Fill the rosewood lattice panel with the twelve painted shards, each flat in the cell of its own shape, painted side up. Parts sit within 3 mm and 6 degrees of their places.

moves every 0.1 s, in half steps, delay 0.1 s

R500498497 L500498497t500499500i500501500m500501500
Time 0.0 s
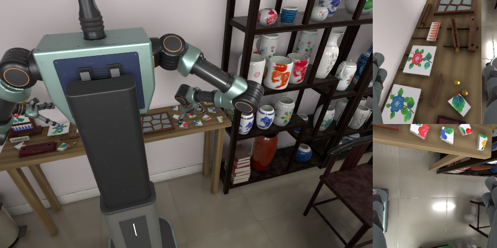C537 R506688511516587546587466535126t500425646i512574647m488574647e557613436 L318687515564558551545525414126t500575645i512426647m488426647e321638419

L500502497498504504500t500491500i500509500m500509500
L500510497495508506500t500488500i500512500m500512500
R502500499 L501524494491516515500t500489500i500511500m500511500
L501538492486526524500t500491500i500511500m500511500
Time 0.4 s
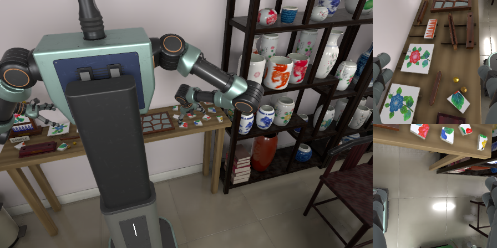C537 R506688510516587546587466535126t500425646i512574647m488574647e557613436 L318690515564563544538524411110t500564646i512437647m488437647e322639422

L500552490481534535500t500493500i500511500m500511500
L500564487477540543500t500494500i500511500m500511500
L501570484480544549500t500494500i500511500m500511500
L501570484485546549500t500494500i500511500m500511500
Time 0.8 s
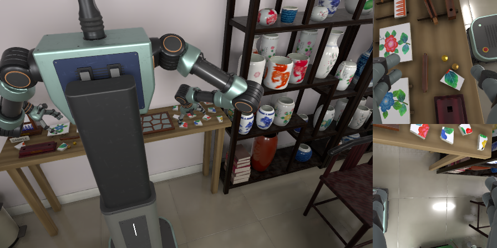C537 R506688511516587546587466535126t500425646i512574647m488574647e557613436 L318704512551585517505517402090t500556646i512449647m488449647e328642434

L502574483490548553500t500493500i500511500m500511500
L501574482494546555500t500492500i500504500m500504500
L501566482498542550500t500491500i500505500m500505500
L501558484500536543500t500491500
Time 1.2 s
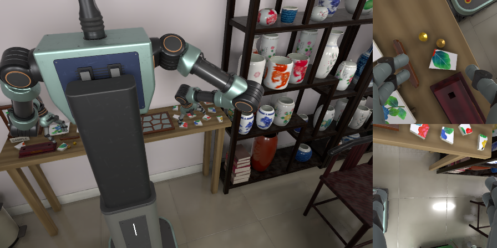C537 R507688511516587546587466535126t500425646i512574647m488574647e557613436 L318720508518598500467506406073t500548646i512458647m488458647e340648437

L500544487503528533500t500501500i500501500m500501500
L500530490503518523500t500493499i500509499m500509499
L498516494503510513500t500497500i500502500m500502500
Li500501500m500501500
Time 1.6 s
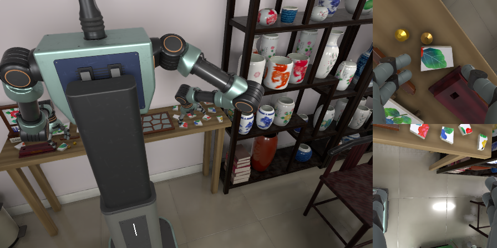C537 R507688511516587546587466535126t500425646i512574647m488574647e557613436 L317727506500600500452500412061t500542646i512464646m488464646e347651435

Lt500498500
L502498499
hold
L500498497
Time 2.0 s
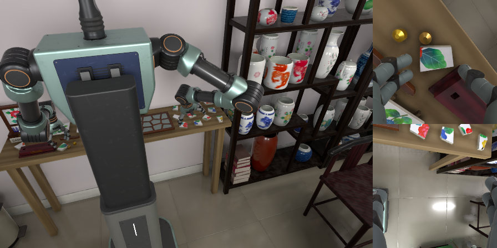C537 R507688511516587546587466535126t500425646i512574647m488574647e557613436 L317728506500600500452500412061t500540646i512462647m488462647e347651435

hold
L499496496
L499496496
L499498496
hold
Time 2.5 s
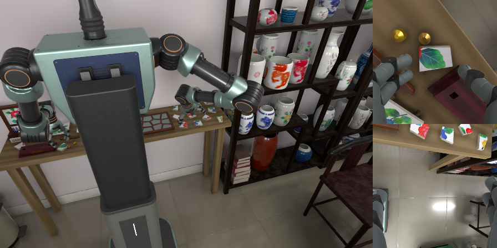C537 R507688511516587546587466535126t500425646i512574647m488574647e557613436 L317727506500600500452500412061t500540646i512462647m488462647e347651434

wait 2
L502504499
L502508499
L499510498
L499510498
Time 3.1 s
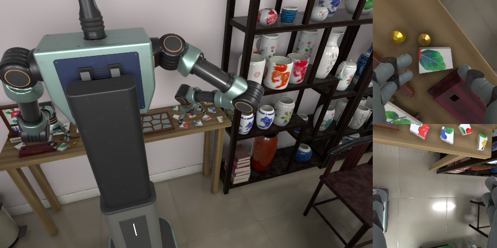C537 R507688511516587546587466535126t500425646i512574647m488574647e557613436 L317729506500600500452500412061t500540646i512462647m488462647e347651435

L500510500498500501500
L500510500
L499508498
L499510496
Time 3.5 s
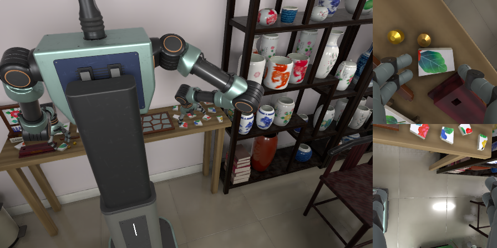C537 R507688511516587546587466535126t500425646i512574647m488574647e557613436 L317732506500600499452499412061t500540646i512462647m488462647e348651436

L500510497
L500510497
L500508497
L500506500
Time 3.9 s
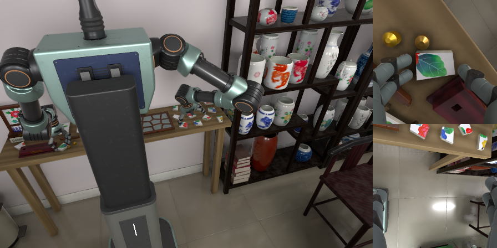C537 R507688511516587546587466535126t500425646i512574647m488574647e557613436 L317734506500600499452499412061t500540646i512462647m488462647e348651437

L500506500
L500506500
L500504497
L500504497
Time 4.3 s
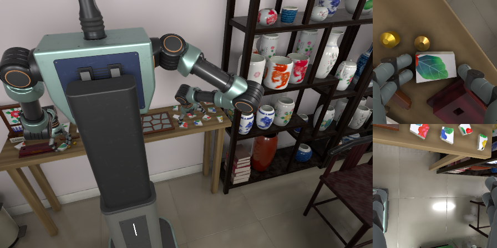C537 R507688511516587546587466535126t500425646i512574647m488574647e557613436 L317735506500600499452499412061t500540646i512462647m488462647e348650438

L500506497
L500498497i500499500m500499500
hold
hold
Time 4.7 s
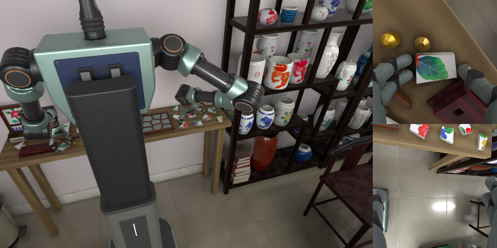C537 R507688511516587546587466535126t500425646i512574647m488574647e557613436 L317735506500600500452499412061t500540646i512462647m488462647e348651438

hold
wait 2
Lt500495500i500505500m500505500
hold
Lt500495500i500505500m500505500
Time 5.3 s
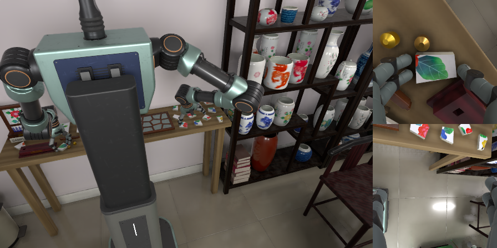C537 R507688511516587546587466535126t500425646i512574647m488574647e557613436 L317735506500600499452499412056t500537646i512464647m488464647e348651438

Lt500495500i500505500m500505500
Lt500495500i500505500m500505500
Lt500499500i500501500m500501500
Lt500496499i500503499m500503499
Lt500492498i500505499m500506499
Lt500489497i500508498m500508498
Li500507499
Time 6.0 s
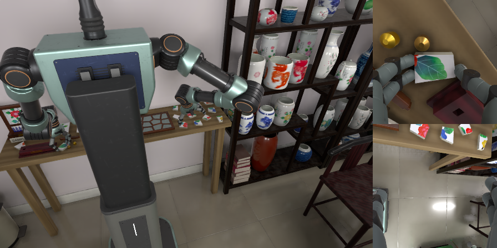C537 R507688511516587546587466535126t500425646i512574647m488574647e557613436 L317735506500600499452499412050t500534645i512467646m488467647e348651438

Lt500489498i500508499m500509499
Lt500490498
hold
hold
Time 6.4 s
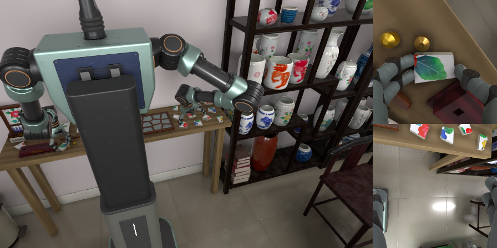C537 R507688511516587546587466535126t500425646i512574647m488574647e557613436 L317735506500600499452499412049t500533645i512467647m488467647e348651438

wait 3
L500486500
L500470500
L507448502500502500500
L522434508500506500500
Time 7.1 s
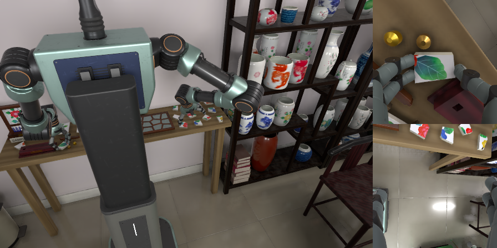C537 R507688511516587546587466535126t500425646i512574647m488574647e557613436 L317731506500600499452499412049t500533645i512467647m488467647e348651436

L554440527500516500500
L585458545502526499500
L601478556500530500500
L601490556500532500500
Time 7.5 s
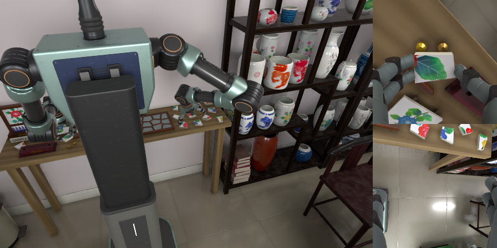C537 R506688510516587546587466535126t500425646i512574647m488574647e557613436 L331720514500600500440500420049t500533645i512467647m488467647e359653440

L591498549500528500500
L575500538500522500500
L552500525502516499500
L532500516502510499500
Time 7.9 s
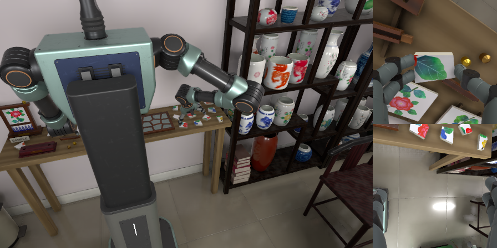C537 R507688511516587546587466535126t500425646i512574647m488574647e557613436 L349720524500600500426499433049t500533645i512467647m488467647e370651448

L515500506
hold
hold
hold
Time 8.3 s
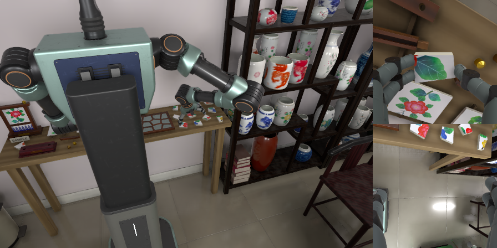C537 R507688511516587546587466535126t500425646i512574647m488574647e557613436 L352720526500600500424500435049t500533645i512467647m488467647e371651449

hold
hold
L498498497
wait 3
B501501497
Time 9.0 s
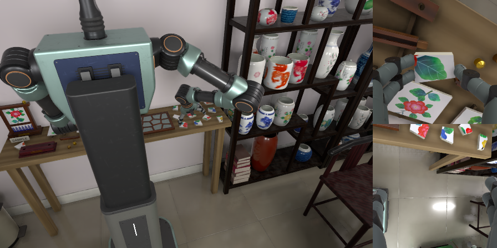C537 R507688511516587546587466535126t500425646i512574647m488574647e557613436 L352720526500600500424500435049t500533645i512467647m488467647e371651449

B502502488
B505504475
B508506462
B511509450
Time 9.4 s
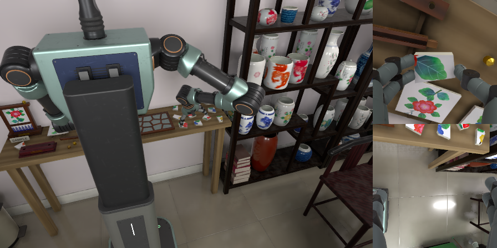C537 R511688507519587545589466529126t500425646i512574647m488574647e556613429 L357720532500600500420500440049t500533645i512467647m488467647e371651455

B513510440
B514511433
B515512427
B515512426
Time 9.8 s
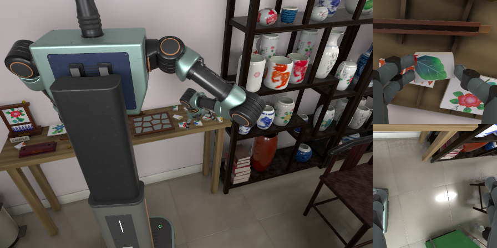C537 R521688495527587541593466511126t500425646i512574647m488574647e550613410 L375720550500600500410500457049t500533645i512467647m488467647e374651471

L499498496 B516512424
B516511426
B515511431
B513510438
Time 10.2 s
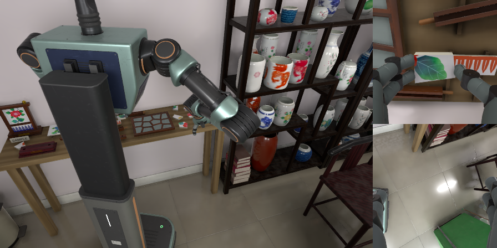C537 R529688480535587534593466490126t500425646i512574647m488574647e539613390 L399720565500600500402500478049t500533645i512467647m488467647e381651488

B511509446
B509507456
B506505469
B503503482
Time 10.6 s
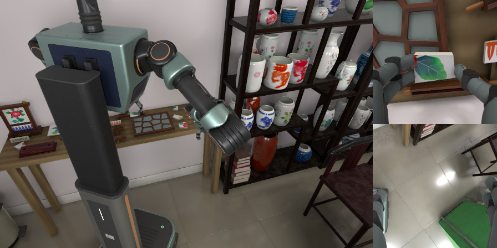C537 R532688469540587528591466477126t500425646i512574647m488574647e530613379 L415720571500600500400500492049t500533645i512467647m488467647e386651498

hold
hold
hold
hold
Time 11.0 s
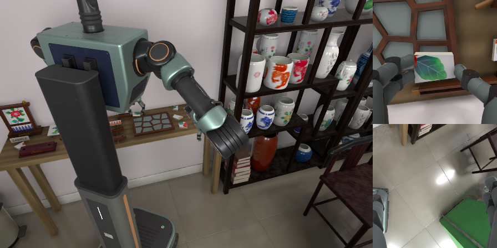C537 R533688468540587528591466476126t500425646i512574647m488574647e529613378 L417720571500600500400500493049t500533645i512467647m488467647e387651498

hold
L498510501
L500522500
L500526500500502500500
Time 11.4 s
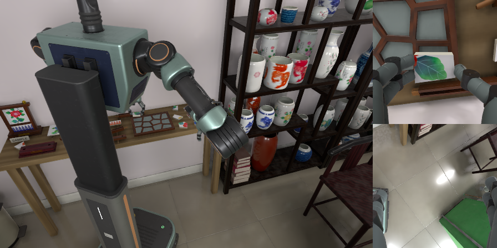C537 R533688468540587528591466476126t500425646i512574647m488574647e529613379 L417723572500600500400500493049t500533645i512467647m488467647e387651499

L501522502
L500512503
hold
hold
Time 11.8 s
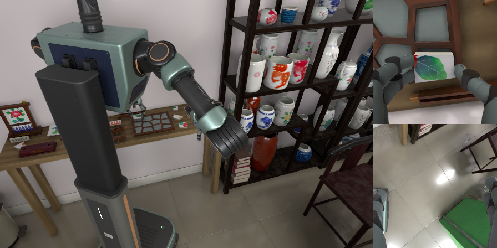C537 R533688468540587528591466476126t500425646i512574647m488574647e529613379 L417726572500600500400500493049t500533645i512467647m488467647e387650501

L498498497
L498500497
L497508500
L497518500500498500500
L497518500
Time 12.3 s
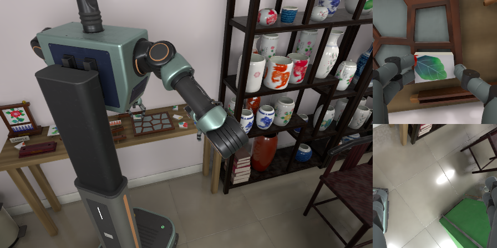C537 R533688468540587528591466476126t500425646i512574647m488574647e529613379 L417728572500600500400500493049t500533645i512467647m488467647e387650501

L497512500t500493499i500506499m500507499
L497504500t500498500i500502500m500502500
Lt500501500i500499500m500499500
Lt500502500i500498500m500498500
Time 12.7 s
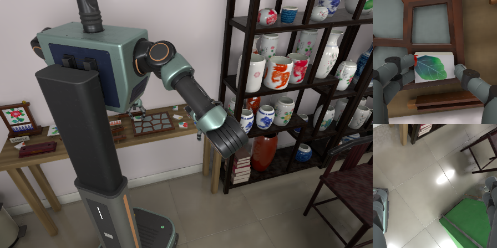C537 R533688468540587528591466476126t500425646i512574647m488574647e529613379 L417730572500600500400500493050t500534645i512467647m488467647e387649502

Lt500502500i500497500m500497500
hold
hold
Lt500501500
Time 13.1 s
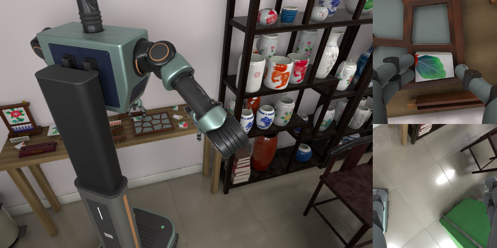C537 R533688468540587528591466477126t500425646i512574647m488574647e529613379 L417730572500600500400500493055t500536645i512464647m488464647e387649502

hold
hold
L499484498m500501500
L493468498
L466460486500498500500
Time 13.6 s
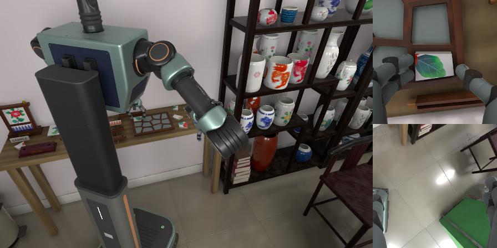C537 R533688468540587528591466476126t500425646i512574647m488574647e529613379 L417728572500600500400500493056t500537645i512464647m488464647e387650501

L434464473500496500500
L405476462500492500500
L387488456499488498500
L376496451499486498500
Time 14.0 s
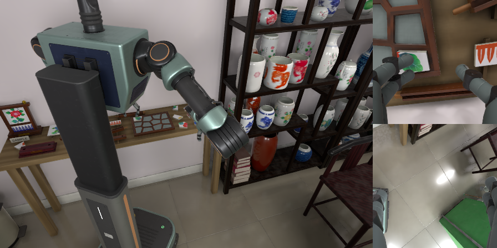C537 R533688468540587528591466476126t500425646i512574647m488574647e529613379 L402722566500600500401500488056t500537645i512464647m488464647e372655490

L375498453500486500500
L378500453500488500500
L378500453500488500500
L381500453498486501500
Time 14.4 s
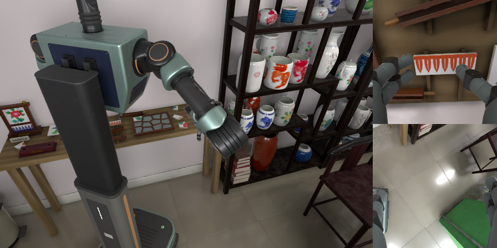C537 R532688468540587528591466477126t500425646i512574647m488574647e529613379 L375722556500600500402500478056t500537645i512464647m488464647e346653480

L379500455498486501500
L379500455500486500500
L378500453500486500500
L381500453500486500500
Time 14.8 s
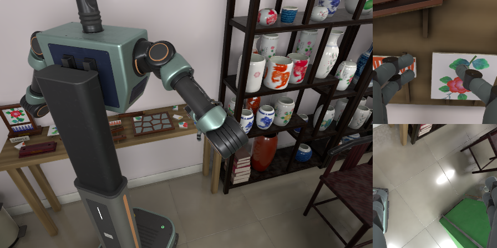C537 R532688468540587528591466476126t500425646i512574647m488574647e529613379 L349722546500600500405500468056t500537645i512464647m488464647e318639475

L379500452500486500500
L379500452500486500500
L381500453500488500500
L382498455500488500500
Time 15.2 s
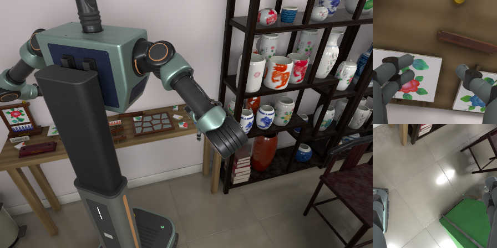C537 R532688468540587528591466476126t500425646i512574647m488574647e529613379 L323722536500600500409500459056t500537645i512464647m488465647e299614476

L381498453500486500500
L381500453500486500500
L380500456500488500500
L379500455500486500500
